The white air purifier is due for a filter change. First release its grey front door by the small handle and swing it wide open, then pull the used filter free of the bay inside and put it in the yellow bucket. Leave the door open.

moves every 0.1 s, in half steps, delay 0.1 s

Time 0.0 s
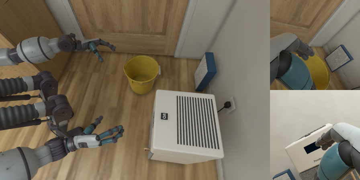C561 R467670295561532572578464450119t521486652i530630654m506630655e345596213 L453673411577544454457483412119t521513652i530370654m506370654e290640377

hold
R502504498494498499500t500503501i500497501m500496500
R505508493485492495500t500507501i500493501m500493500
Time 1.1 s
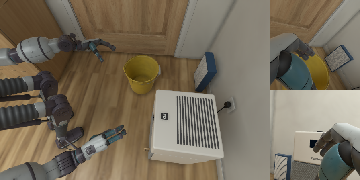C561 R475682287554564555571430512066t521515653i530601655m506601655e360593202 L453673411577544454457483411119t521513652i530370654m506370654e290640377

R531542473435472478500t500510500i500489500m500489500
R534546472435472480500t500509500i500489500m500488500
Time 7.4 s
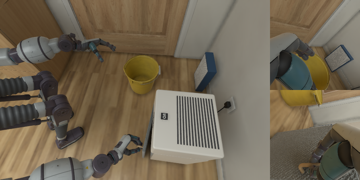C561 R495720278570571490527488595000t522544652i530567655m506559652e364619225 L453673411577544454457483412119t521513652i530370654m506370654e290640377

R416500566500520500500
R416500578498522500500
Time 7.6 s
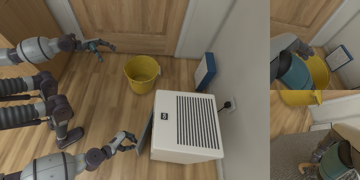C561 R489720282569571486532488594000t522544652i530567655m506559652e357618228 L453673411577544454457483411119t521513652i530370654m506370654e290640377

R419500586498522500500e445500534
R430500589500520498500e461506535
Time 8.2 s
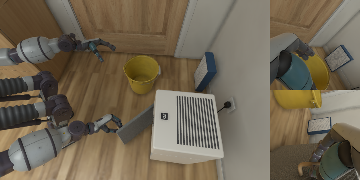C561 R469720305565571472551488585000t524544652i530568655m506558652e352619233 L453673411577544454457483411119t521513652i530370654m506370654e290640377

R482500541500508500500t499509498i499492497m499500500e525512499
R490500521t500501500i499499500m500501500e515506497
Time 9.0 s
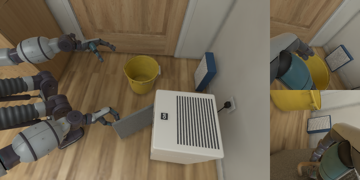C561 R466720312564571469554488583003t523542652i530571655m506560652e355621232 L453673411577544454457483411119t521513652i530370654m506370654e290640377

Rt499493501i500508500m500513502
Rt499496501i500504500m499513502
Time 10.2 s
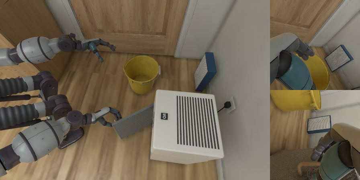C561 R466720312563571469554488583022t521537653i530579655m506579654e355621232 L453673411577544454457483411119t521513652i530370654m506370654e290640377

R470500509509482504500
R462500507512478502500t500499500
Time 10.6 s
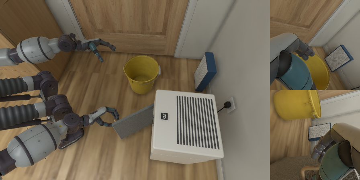C561 R458719314566574484542482589030t521533653i530583655m506583655e356615225 L453673411577544454457483412119t521513652i530370654m506370654e290640377

R452496452516478501500e575436394
R468490423514484499500e601428387
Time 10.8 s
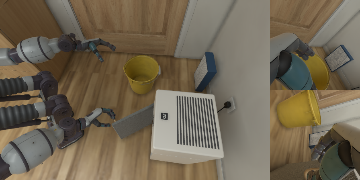C561 R454719313566575492536478591030t521533653i530583655m506583655e362610215 L453673411577544454457483412119t521513652i530370654m506370654e290640377

R493486407511492496500e598428402
R516486403507500493500e583438426
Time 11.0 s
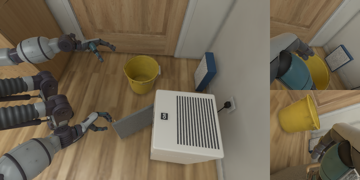C561 R451718302567574499531473591030t521533653i530583655m506583655e372602205 L453673411577544454457483411119t521513652i530370654m506370654e290640377

R540486408505506493500e558454452
R551488412503510493500
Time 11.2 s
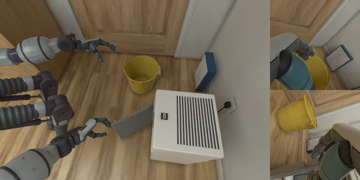C561 R453717295568573500532471590030t521533653i530583655m506583655e379597199 L453673411577544454457483411119t521513652i530370654m506370654e290640377

R567488425501512492500
R577492437503512493500
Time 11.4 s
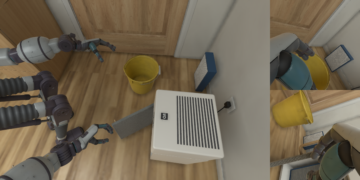C561 R459715286570572498534469589030t521533653i530583655m506583655e383594197 L453673411577544454457483411119t521513652i530370654m506370654e290640377

R589496460505510493500
R591502482509508494500t500499500i500501500m500501500
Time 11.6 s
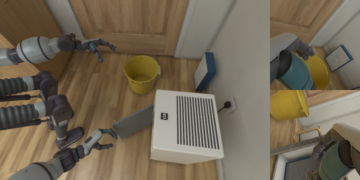C561 R467714280571570497537466587030t521533653i530583655m506583655e388594196 L453673411577544454457483411119t521513652i530370654m506370654e290640377

R554508524515508495500t500495500i500504500m500505500
R509514563519506497500t500492500i500508500m500508500e495550536
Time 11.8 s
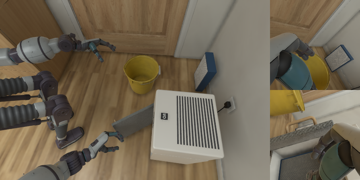C561 R477715281573568499538461584033t521532653i530584655m506584655e392597197 L453673411577544454457483411119t521513652i530370654m506370654e290640377

R468520592523506498500t500490500i500510500m500511500e472562550
R460522604525506499500t500489500i500511500m500511500e471566556
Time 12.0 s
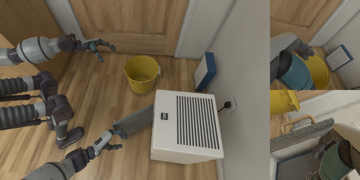C561 R475717290573568502540454580045t521526653i530590655m506591655e389603202 L453673411577544454457483411119t521513652i530370654m506370654e290640377

R459524608525506499500t500488500i500511500m500511500e474568562
R464524607524506501500t500488500i500511500m500511500e478566565
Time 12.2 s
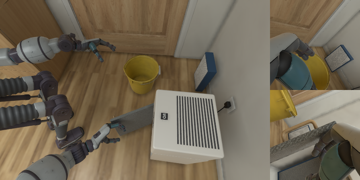C561 R471718298574568506541449576055t521521653i530596655m506596655e386610208 L453673411577544454457483411119t521513652i530370654m506370654e290640377

R470522604524506501500t500489500i500511500m500511500
R478522598522506500500
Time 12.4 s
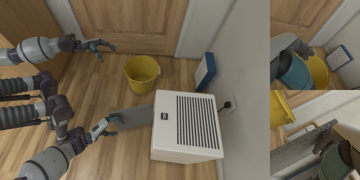C561 R468721309574567510543443570069t521513653i530602655m506603655e384616215 L453673411577544454457483411119t521513652i530370654m506370654e290640377

R486520587520504500500
R491518578520504500500
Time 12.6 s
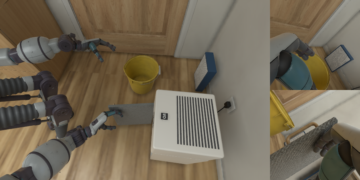C561 R466723319574566513544437564079t521509653i530607655m505608655e384622222 L453673411577544454457483411119t521513652i530370654m506370654e290640377

R496518566518504501500
R499516559514504501500
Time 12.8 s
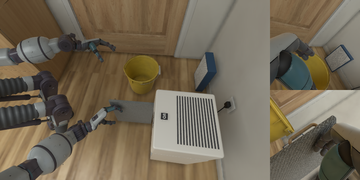C561 R465725329575564518545432558080t521508653i530608655m505609655e385626227 L453673411577544454457483411119t521513652i530370654m506370654e290640377

R501514547512502500500e498528542
R503510537510502500500e500522535
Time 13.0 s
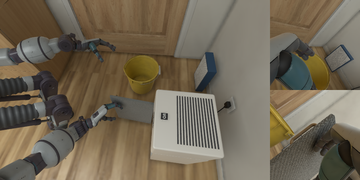C561 R465726333575563519545430555080t521508653i530608655m505609655e385629232 L453673411577544454457483411119t521513652i530370654m506370654e290640377

R502506521
R502502509502500500500
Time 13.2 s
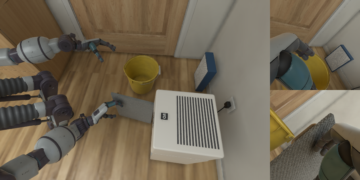C561 R465727336575563521546428552080t521508653i530608655m505609655e385631234 L453673411577544454457483411119t521513652i530370654m506370654e290640377

hold
hold
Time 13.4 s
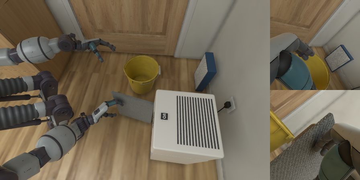C561 R465727337575563521546428552080t521508653i530608655m505609655e385631234 L453673411577544454457483411119t521513652i530370654m506370654e290640377

R520504481506508499500t500499500i500501500
R542510463511518496500t500495500i500504500m500504500
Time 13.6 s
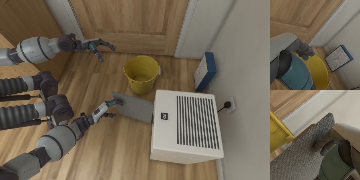C561 R465727336575563521546428552080t521508653i530608655m505609655e385631235 L453673411577544454457483411119t521513652i530370654m506370654e290640377

R563514445514526492500t500492500i500508500m500507500
R571516438516530491500t500490500i500510500m500510500
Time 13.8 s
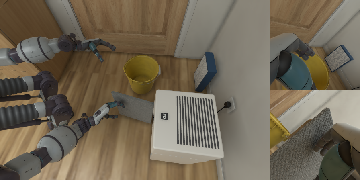C561 R471728332577561518548425545085t521506653i530610655m505610655e387633237 L453673411577544454457483411119t521513652i530370654m506370654e290640377

R578516431518534491500t500489500i500511500m500511500e506524544
R582516430518536491500t501491500m500511500e507526550
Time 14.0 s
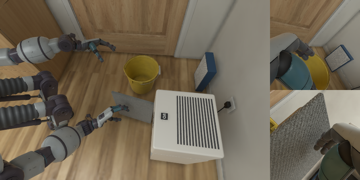C561 R481730323582556512550420532102t521497653i530619655m505619655e388635241 L453673411577544454457483411119t521513652i530370654m506370654e290640377

R582516430518536491500t501489499i500507500m500511500e514528554
R582516432516536491500i500506499m500508500e524528557
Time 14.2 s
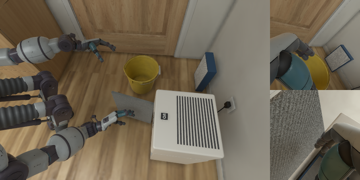C561 R487731317584554508551417523111t521493653i530623655m505624655e389637246 L453673411577544454457483411119t521513652i530370654m506370654e290640377

R577516437516534491500t500495499i500506499e525526560
R570514444516532491500
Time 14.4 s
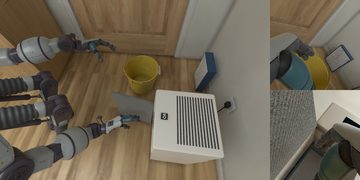C561 R495733310586551501550414512119t522487652i530627654m505629655e392640251 L453673411577544454457483411119t521513652i530370654m506370654e290640377

R558512454514528492500
R545510466511524496500
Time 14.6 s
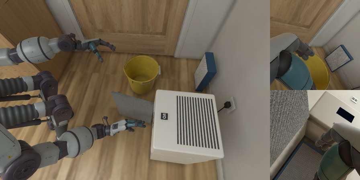C561 R502734305588548495548412502119t521486652i530628654m505630655e395642257 L453673411577544454457483411119t521513652i530370654m506370654e290640377

R526506479505514497500
hold
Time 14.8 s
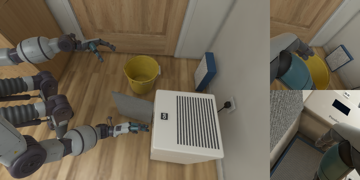C561 R506735301588547491547412495119t521486652i530628654m505630655e397643260 L453673411577544454457483411119t521513652i530370654m506370654e290640377

R500500500500502500500
R500500502
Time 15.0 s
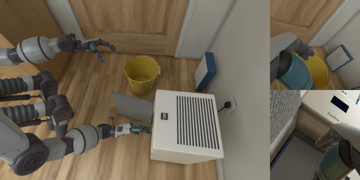C561 R507735301588547490546412495119t521486652i530628654m505630655e397643260 L453673411577544454457483411119t521513652i530370654m506370654e290640377

hold
Rt500499500i500504499
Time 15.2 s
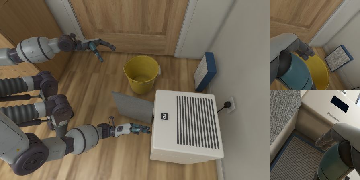C561 R507735301588547490547412494119t521486652i530628654m505630655e397643260 L453673411577544454457483411119t521513652i530370654m506370654e290640377

Rt500492497i500513495m500506497
Rt498482491i500522487m500514491
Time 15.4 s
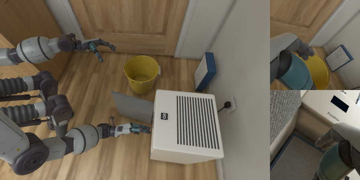C561 R507735301588547490547412494119t521485651i530632653m505631654e397643260 L453673411577544454457483411119t521513652i530370654m506370654e290640377

Rt500475485i500525481m500526483
Rt501477483i500519484m500526481
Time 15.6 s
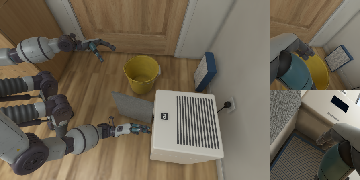C561 R507735301588547490547412494119t521475647i530643647m505639649e397643260 L453673411577544454457483411119t521513652i530370654m506370654e290640377

Rt499486486i500510490m500516486
Rt500493492i500506494m500507492
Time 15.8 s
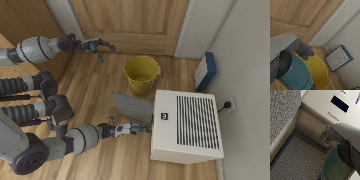C561 R507735301588547490547412494119t522457634i530657634m505659635e397643260 L453673411577544454457483411119t521513652i530370654m506370654e290640377

Rt500498496i500503496
hold
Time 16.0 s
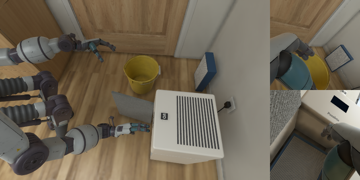C561 R507735301588547490547412494119t521456631i530658632m505660632e397643260 L453673411577544454457483411119t521513652i530370654m506370654e290640377

R513498498t500504502i500496504m501495505
R533498498498502500500t500502501i500498502m501498501
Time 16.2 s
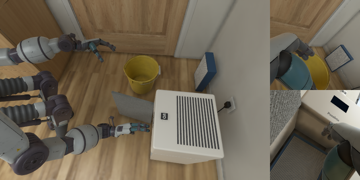C561 R507735301588547490547412494119t522455630i530660631m505661632e398643260 L453673411577544454457483411119t521513652i530370654m506370654e290640377

R554496496498504498500t500506505i500494504m500496502
R564496498t500502502i500498502m500498502
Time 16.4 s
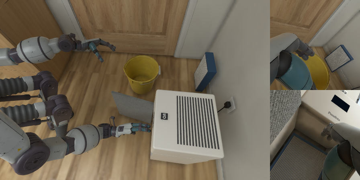C561 R511735301588546489546411495119t521458631i530657634m506658634e401644262 L453673411577544454457483411119t521513652i530370654m506370654e290640377

R570494495500504498500t500503502i500497502m500498501
R574494494500504498500t500507505i500494504m500496502
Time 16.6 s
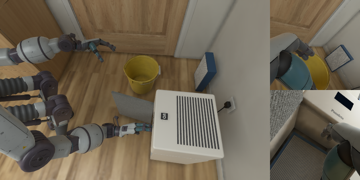C561 R519734300588545488545411494119t521460634i530655635m506656636e406644264 L453673411577544454457483411119t521513652i530370654m506370654e290640377

R578494494500504498500t500501500i500499500m500499500
R578496496500504498500i500502499m500500501
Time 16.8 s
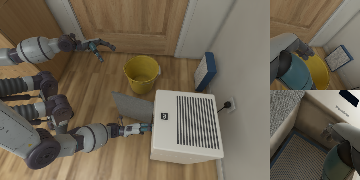C561 R525734299588545487544411493119t521463636i530652637m506654636e412644267 L453673411577544454457483411119t521513652i530370654m506370654e290640377

R574494496t500499502i500501501m500499503
R569492493t500501501i500501500m500501500
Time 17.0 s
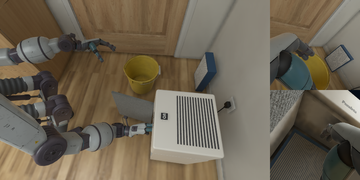C561 R533733299589544486543410493119t521462634i530654636m506655636e417644270 L453673411577544454457483411119t521513652i530370654m506370654e290640377

R565490488t500506504i500495503m500498500
R561492489t500502502i500497502m500497502
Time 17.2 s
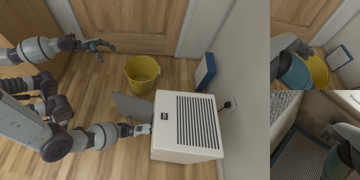C561 R542732298589544486543410492119t522464637i530653637m506654637e422644271 L453673411577544454457483411119t521513652i530370654m506370654e290640377

R559490489499500504500t500503504i500496504m500496504
R552488492502500513500i500497503m500497504
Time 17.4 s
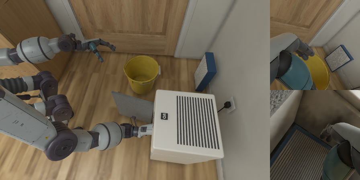C561 R546731297589544486543410493119t522466639i530650639m506652638e427643272 L453673411577544454457483411119t521513652i530370654m506370654e290640377

R542484492503502519500t500505503i500496504m500495505e489496463
R532484494504500523500t500507504i500495504m500495504e475496459
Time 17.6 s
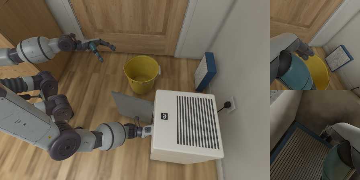C561 R552730296586548486548413492119t522467641i530649641m506650641e426642268 L453673411577544454457483412119t521513652i530370654m506370654e290640377

R523486496505500525500t500509505i500495504m500493506e469496458
R515488497505500529500i500494504
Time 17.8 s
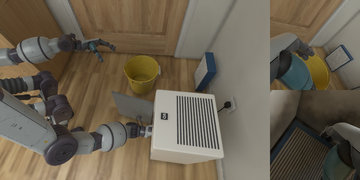C561 R554729296582556486555417491119t522471643i530646643m506647644e424642264 L453673411577544454457483411119t521513652i530370654m506370654e290640377

R508492500505500529500t500504502i500494504m500493505
R504494499503500525500t500503502i500495503m500494503
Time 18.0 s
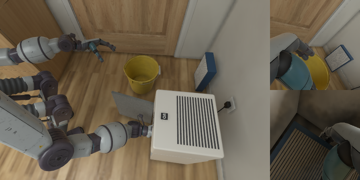C561 R555729295575564487564424489119t522476646i530642646m506643647e420642261 L453673411577544454457483412119t521513652i530370654m506370654e290640377

R502498500505498519500t500505503i500493504m500492504
R498500502504498513500t500507504i500495503m500495503
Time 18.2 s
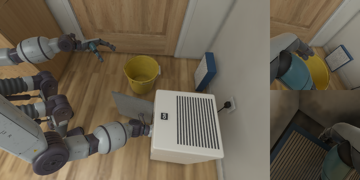C561 R556729296569572488571430488119t521479648i530638648m506638650e418641259 L453673411577544454457483412119t521513652i530370654m506370654e290640377

R496500499502500509500t500506504i500496503m500496503
Rt500503502i500496503m500496503
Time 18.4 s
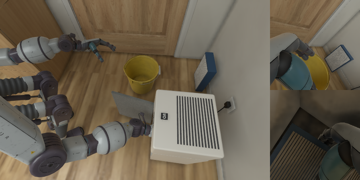C561 R555729295567574489573432488119t521482650i530635650m506635651e417641259 L453673411577544454457483412119t521513652i530370654m506370654e290640377

Rt500502501i500498501m500499500
Rt500506502i500494502m500496501
